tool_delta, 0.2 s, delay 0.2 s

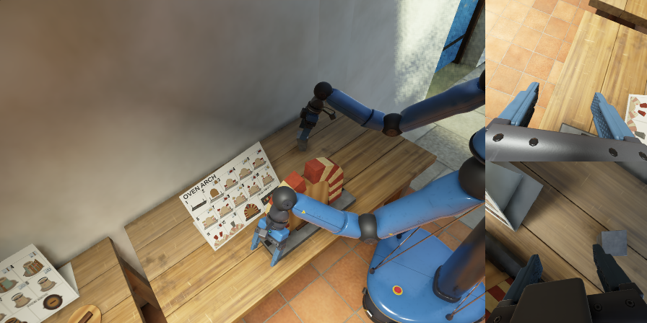R 121 982 1016, -39 92 -5, 11 10 99, 78. L -86 957 426, -39 83 -41, -72 0 69, 78. Base. Camera 1194, -12 74 66, 99 16 0

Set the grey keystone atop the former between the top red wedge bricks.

R475588552486493508500 L500500500 B500500500
